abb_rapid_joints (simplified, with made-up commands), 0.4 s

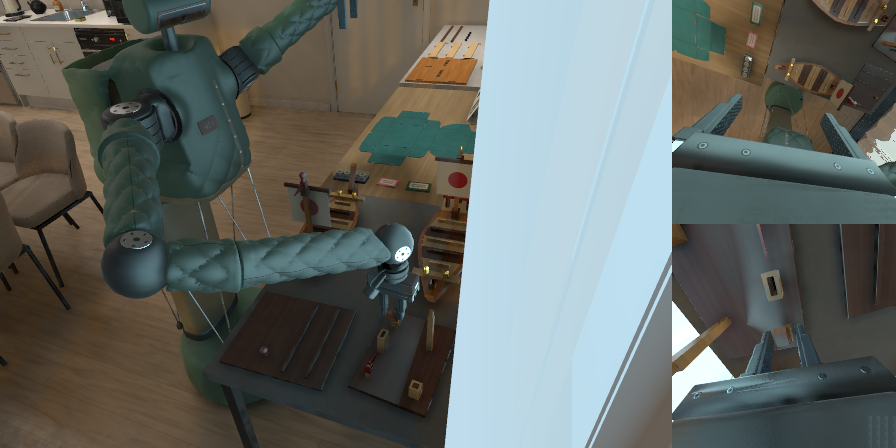R joints 87 51 -101 98 -94 77 -38, 804 -305 80, 0 -1 -100, -100 7 0, 31. L joints 130 52 -88 119 -51 106 -99, 524 196 623, 0 0 -100, 14 -99 0, 110. Torso joints 692. Camera 1043 -1044 907, -36 73 -58, 92 39 -8
T_ROB_R: MoveAbsJ [86.9,50.5,-101.4,97.5,-94.4,76.6,-38.3], v10, fine, tool0;
T_ROB_R: g_MoveTo 30.7;
T_ROB_L: MoveAbsJ [130.1,51.6,-87.8,119.1,-51.2,105.8,-98.5], v10, fine, tool0;
T_ROB_L: g_MoveTo 110.0;
Set_torso [691.9];

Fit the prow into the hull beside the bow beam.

T_ROB_R: MoveAbsJ [86.5,50.7,-101.3,97.5,-94.4,76.0,-38.5], v10, fine, tool0;
T_ROB_R: g_MoveTo 0.0;
